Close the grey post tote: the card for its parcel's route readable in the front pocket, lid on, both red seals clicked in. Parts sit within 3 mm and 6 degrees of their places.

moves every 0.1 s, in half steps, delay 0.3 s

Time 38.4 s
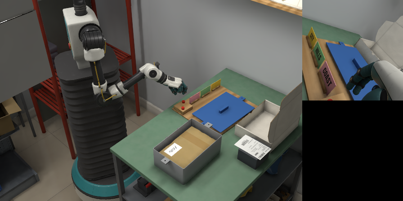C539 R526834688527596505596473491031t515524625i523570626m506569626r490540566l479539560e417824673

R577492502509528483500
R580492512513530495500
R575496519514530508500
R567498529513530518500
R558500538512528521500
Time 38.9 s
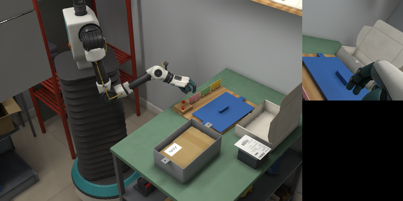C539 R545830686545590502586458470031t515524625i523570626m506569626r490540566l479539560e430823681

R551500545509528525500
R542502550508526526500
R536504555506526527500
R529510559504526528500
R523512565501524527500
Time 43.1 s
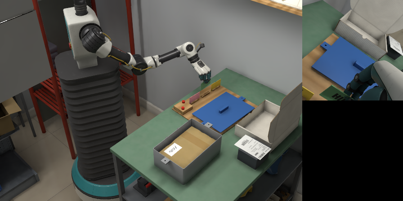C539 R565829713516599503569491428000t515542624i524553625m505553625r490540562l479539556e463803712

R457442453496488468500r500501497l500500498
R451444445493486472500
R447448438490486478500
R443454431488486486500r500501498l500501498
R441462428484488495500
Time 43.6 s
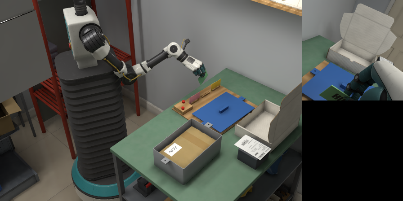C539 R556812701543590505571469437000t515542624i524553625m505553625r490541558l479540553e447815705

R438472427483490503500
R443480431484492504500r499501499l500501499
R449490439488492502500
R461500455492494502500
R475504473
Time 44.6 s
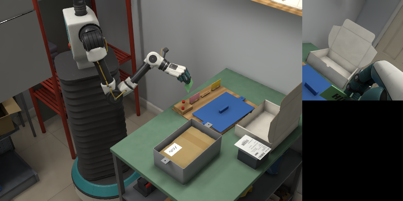C539 R535805674546589496578458453000t515542624i524553625m505553625r490542556l478542551e432822673

hold
hold
R500498500
hold
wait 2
B501501498
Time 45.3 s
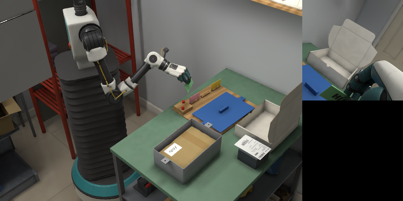C539 R535805674546589496577458453000t515542624i524553625m505553625r490542556l478542551e433822673

B505505491
B512512478
B520520464
B527526452
B533531442
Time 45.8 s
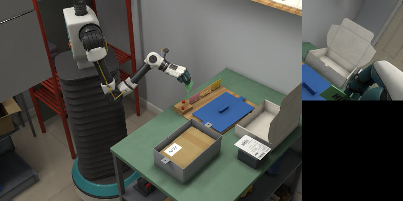C539 R535805672546589495577458452000t515542624i524553625m505553625r490542556l478542551e432822673

B538535434
B542538428
B543539426
B544539424
B543538424
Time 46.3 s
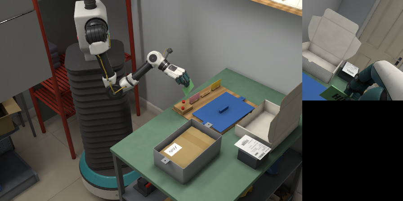C539 R533805665544589485563458435000t515542624i524553625m505553625r490542556l478542551e434822689

Ri497490496r500501500 B540536429
B537534435
B532530444
B525524455
B518518467
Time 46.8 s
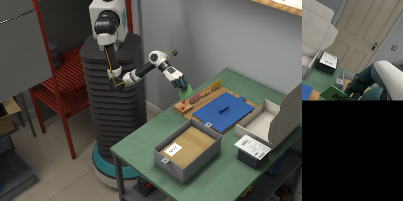C539 R529805656538589474544458421000t515542624i523553625m505553625r490543556l478542551e438822704

B511511480
hold
hold
hold
hold
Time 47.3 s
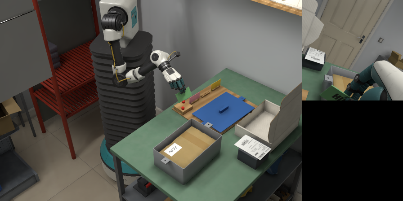C539 R527805653535589470535458417000t515542624i523553625m505553625r490543556l478542551e442822711

hold
R498490485497498502500
R490486458495494503500
R479492431491490508500
R474500418488488511500
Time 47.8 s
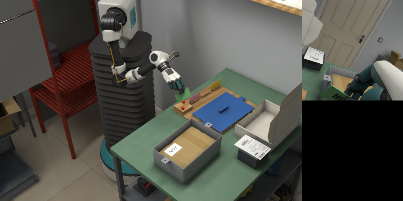C539 R526804651535589469536457417000t515542624i523553625m505553625r490543556l478542551e441822709

R474504414490486519500
R478506421499486526500
R485508428505486529500
R488510433508488530500
R489512435512488530500
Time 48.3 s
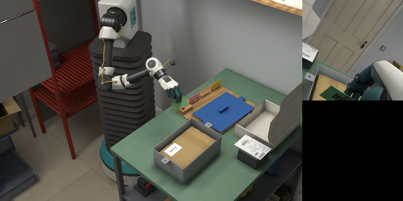C539 R519805629525591467551459425000t515542624i523553625m505553625r490543556l478542551e421802676

R486514434516488528500
R483522434516488525500
R485530437515490522500
R492534461510494513500
R497534486
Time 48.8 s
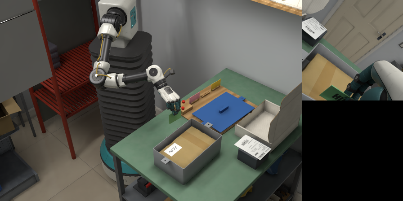C539 R514811611503598481568484428000t515542624i523553625m505553625r490543556l478542551e420786662

R499520498501498502500
R499506503
hold
hold
R498502501497502499500
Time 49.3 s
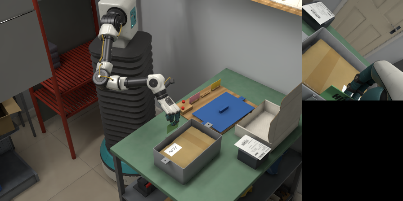C539 R513818606498599486571492430000t515542624i523553625m505553625r490543556l478542551e424788663

R497508499
R498510501497500499500
R501510502
R501510502
R501508502
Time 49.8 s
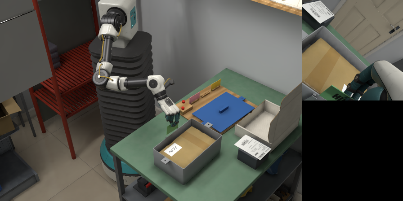C539 R513820606498599484571490430000t515542624i523553625m505553625r490543556l478542551e424789664

R501506502
R502506503
R503502505
R504498507
R503498505502500499500
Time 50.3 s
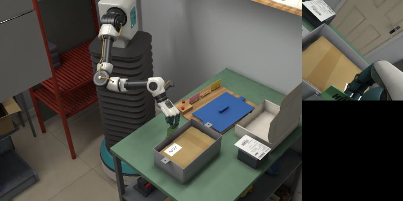C539 R513823605498599484571490430000t515542624i523553625m505553625r490543556l478542551e424791665

R501502502502500496500t502516493i498489495
R496508498508500493500
R493514495509500492500
R493518495507500492500
R496522500505500493500
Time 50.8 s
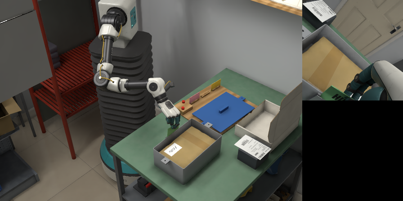C539 R513824606501599487570490430000t515541624i524552625m505553624r490543556l478542551e424791665

R498520501
R501516502
R501510502
R501506502
hold
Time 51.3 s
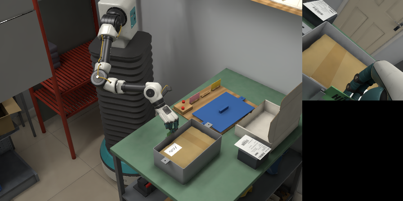C539 R512830605505599491570490429000t515541624i524552625m505553624r490543556l478542551e421791665

hold
hold
hold
hold
R499496503
hold
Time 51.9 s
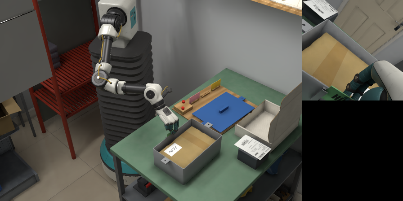C539 R512831605505599491570490429000t515541624i524552625m505553624r490543556l478542551e422791666

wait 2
Rt501509497i498495498m500496498
Rt500501500i500499500m500499500
Rt500498500i500502500m500502500
Rt500496500i500504500m500504500
Rt500490500i501511500m500511500r500499502l500499501
Rt500484500i500517500m500515500r500500504l501497503
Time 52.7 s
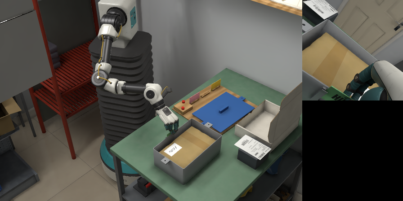C539 R512831605505599491570490429000t514540624i524552625m505553625r490543556l478542551e421791666

Rt501488500i500514500r500499504l500499504
Rm501507500r500497504l501499503
Ri499502500r500497504l501500506
Rr500499504
R503484505r500500504
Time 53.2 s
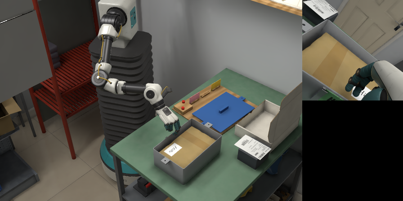C539 R512831605505599491570490429030t515525624i524569625m505569625r490542560l478540554e421791666

R510462513496500498500r500500502
R525452527488500491500r500500502
R545460548480502486500
R558476562477502479500
R561486564475500475500
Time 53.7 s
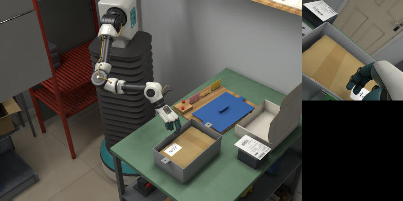C539 R513828606506599490570488429031t515524624i523570625m506570625r490540565l479539559e421790665

R564494565476498474500
R568498567479500471500
R572502570487500473500
R574506571496498481500
R579506570503498489500
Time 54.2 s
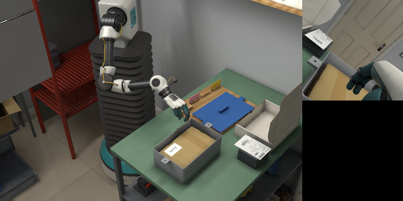C539 R530821621527591468564459435031t515524624i523570625m506570625r490540566l479540559e431810684

R579508570507500492500
R579510570509500492500
R576512570511498496500
R577514567514498504500
R577516567519500512500
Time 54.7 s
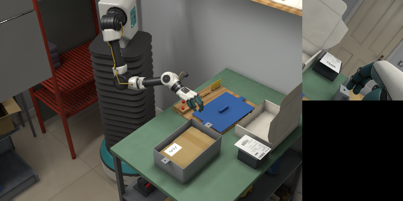C539 R551823639539586468557450435031t515524624i523570625m506570625r490540566l479540559e452819706

R576516565522500519500
R571516561522500527500
R568520556521502529500
R565526555519502530500
R562532552517502530500
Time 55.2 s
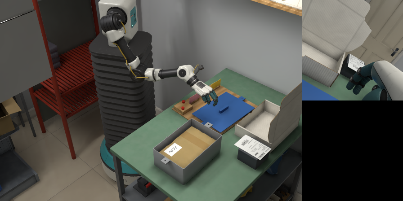C539 R569828655533593481560464429031t515524624i523570625m506570625r490540566l479540559e471815717

R556538546513500527500
R544542537509500520500
R522542522504500511500
R505536509501500506500
R498518504501500502500
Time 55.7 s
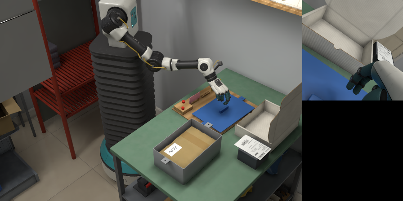C539 R586837669506600497565494424031t515524624i523570625m506570625r490540566l479540559e494799721

hold
hold
hold
R501510502
R501524502
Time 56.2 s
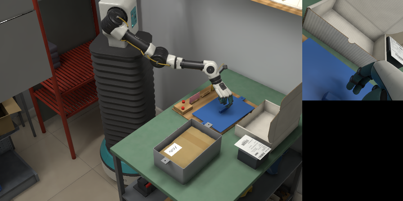C539 R589845672500600500565500424031t515524624i523570625m506570625r490540566l479540559e498794720

R499530503
R499530503
R499528503
R498524501
R498512501
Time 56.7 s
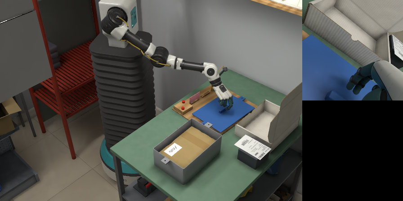C539 R589850672500600499565500424031t515524624i523570625m506570625r490540566l479540559e499792720

hold
hold
hold
hold
hold
R498496504
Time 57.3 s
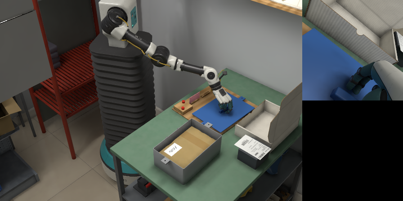C539 R590855672500600499565500424031t515524624i523570625m506570625r490540566l479540559e500791719

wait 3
Rt500504500i500496500m500496500
hold
Rm500496500
Rt500503500i500496500m500496500
Rt500503500m500496500
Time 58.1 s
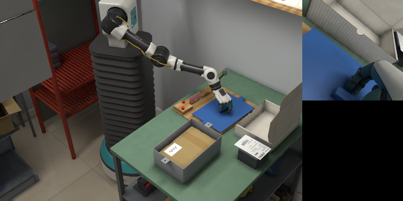C539 R589855672500600499565500424026t515526624i523567625m506567625r490540566l479540559e500791719

Ri500496500m500496500
R497496502t500501500i500496500m500496500
Rt500498500i500496500m500496500
Ri500496500m500496500
R498496501500502500500i500496500m500496500
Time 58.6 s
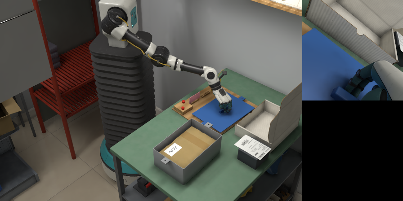C539 R589855672500600499565500424018t515529624i523562625m506562625r490540566l479540559e499792719

Ri500496500m500496500
Ri500495500m500501500
R498496504i500495500
Rt500503500i500499500m500499500
Rt500507499i499498499m500496499r500500499l500500499
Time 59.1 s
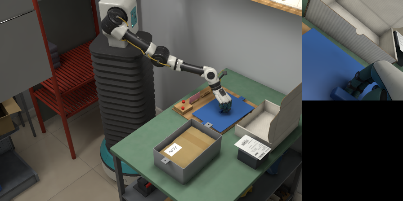C539 R589855672500600500565500424015t515527624i524556625m506557625r490540566l479540559e500791719

Rt501512498i499497498m500493498r500500497l500500497
R499482503t501512497i499495498
R498456501t501512497i499493498m499494498r500500497
R496426498m499493497r500500497l501501498
R491404492500498500500l501501498
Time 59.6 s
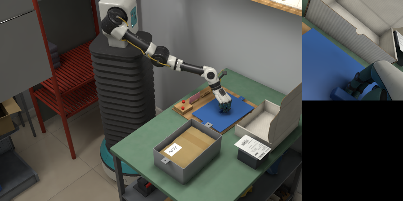C539 R589855672500600500565500424012t515529624i524556625m507556625r490540564l479540557e499792719

R485396481r500500497l501501498
R477396467500498500500r500500497l500500498
R468406456
R460412445500498500500r500501497l500500498
R453424437
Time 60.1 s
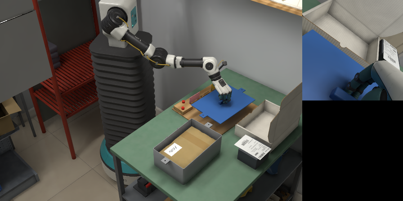C539 R586832668500600500566500424012t515529624i524555626m506556625r490540560l479541554e497795718

R449436430501498502500
R446448425501496502500t501512497r500501499l500501499
R443454420
R440464419500498500500
R440472419500498500500r499501499
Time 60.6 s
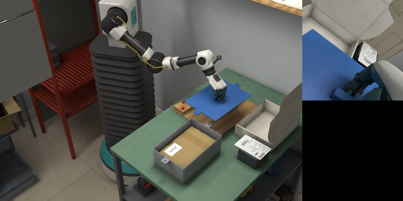C539 R574815650500600500567500426012t515529624i524555626m506556625r490541557l479541552e493795705

R439478417500498500500
R439482417500498500500
R439488417500498500500
R438494415500498500500
R436500415500498500500
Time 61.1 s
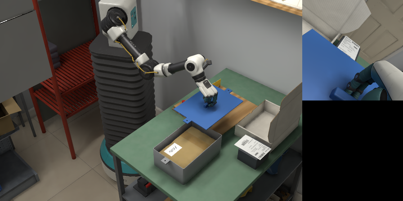C539 R558809627500600501569500427012t515529624i524555626m506556625r490542556l478542551e482793687

R438504415499498498500
R439508417499498498500
R440514419500498500500
R441522423
R446530429
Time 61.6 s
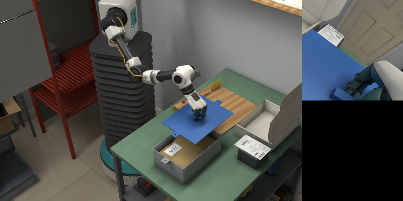C539 R542811603500600501570500429012t515529624i524555626m506556625r490542556l478542551e469789672

R459534447497498499500
R479534475
R491526496
R498510504
hold
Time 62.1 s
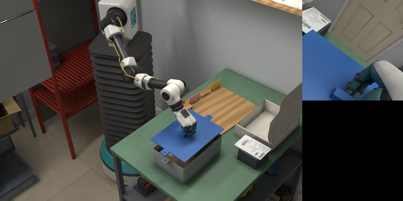C539 R530820587500600500572500430012t515529624i524555626m506556625r490542556l478542551e464784666

hold
hold
hold
R500506504
R502516503501502497500
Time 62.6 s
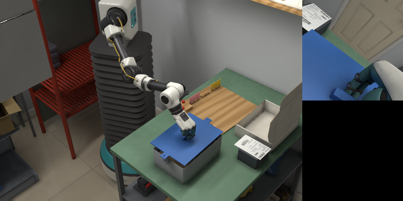C539 R530822587500600500572500430012t515529624i524555626m506556625r490542556l478542551e463784666

R502518503
R500512504499502498500
R498510505
R498508504
R498508504
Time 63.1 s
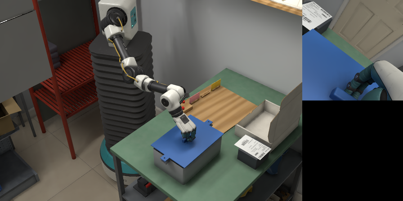C539 R531827587501600501571500429012t515529624i524555626m506556625r490542556l478542551e464785667

R498508505
hold
hold
R498504504t501509498i499495498m500495498r500501500
Rt500503499i500498499m500498499
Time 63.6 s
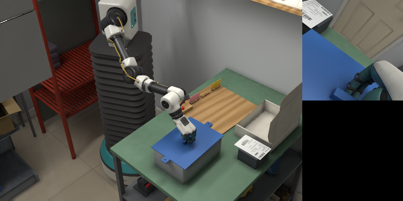C539 R531829587502600500571499429012t515529624i524555626m506556625r490542556l478542551e465786668

Rt500499500i500501500m500501500r500499500
Rt500497500i500503500m500503500r500499500
Rt500495500i500505500m500505500
Rt500489500i500516500m500515500r500500503l500499501
Rt500489500i500517499m500512500r500499504l501498505
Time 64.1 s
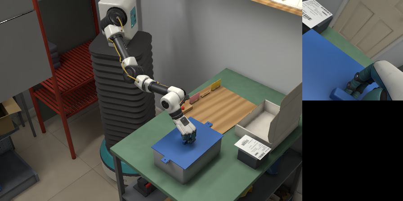C539 R531830587502600500570499429014t515528624i524556626m507557625r490542556l478542551e465785668

Rt500489500i500516499r500499508l500499504
Rt500492500i499508499r500499506l500499503
R497500506t500500501i500498500r500500505l500499505
Rt500507500i500498501m500499500l501499504
Rt500513499i500496500m500496499r500500499l501500501
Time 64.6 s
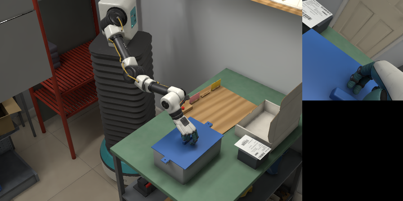C539 R531830586502600500570499429040t515518624i524576624m507570625r490540563l478540556e465785668

Rt501515498i499496500m499495499r500500497l501501497
Rt501512498
R498496505t501508499i500496500r500500497l501500498
R498474508499498498500t500505499m500498500r500500497l500500498
R499452514496498498500t500502500l500500498
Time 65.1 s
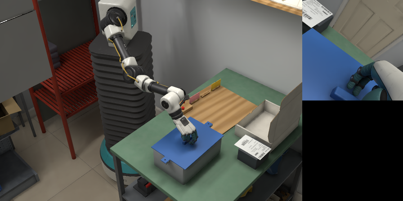C539 R531830587501600500571499429024t515529623i523570625m506566624r490540563l479540556e465786668

R498452533490496494500t499491501i500502500m501505501r500500502l500500502
R496468558486494492500t499490502i500502501
R495482572485492490500t500492501
R496486578480490486500r500500502l500500502
R496490590476486482500r500500502l500500502
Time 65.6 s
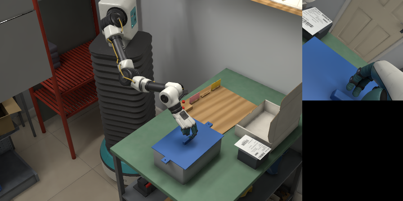C539 R531823593505600494572492431028t515526624i523569625m506568625r490540563l479540557e454792668

R495494597473482481500r500500502
R495496601473482481500
R496498606473480481500r500500501
R497500612474476483500
R498504614482474489500
